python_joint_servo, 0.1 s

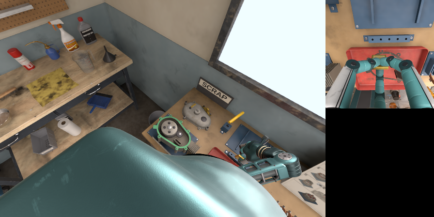R joints 29 21 87 41 -103 103, 479 -141 132, 0 0 -100, -50 -86 0, 3, tips 0 -7 149, 7 4 149, -13 8 152. Torso joints 805. Base. Camera 78 49 864, 36 37 -86, 72 -69 0
arm.servo_j([0.509, 0.369, 1.523, 0.721, -1.802, 1.796])
arm.gripper.move(0.003)
arm.move_thumb(0.000, -0.007, 0.149)
arm.move_index(0.007, 0.004, 0.149)
arm.move_middle(-0.013, 0.008, 0.152)
torso.move(0.805)
base.move(0.000, 0.000, 0.000)

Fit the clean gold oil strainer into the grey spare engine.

arm.servo_j([0.446, 0.235, 1.768, 0.729, -1.845, 1.921])
arm.gripper.move(0.000)
arm.move_thumb(0.000, 0.005, 0.141)
arm.move_index(-0.009, -0.005, 0.137)
arm.move_middle(0.010, -0.005, 0.137)
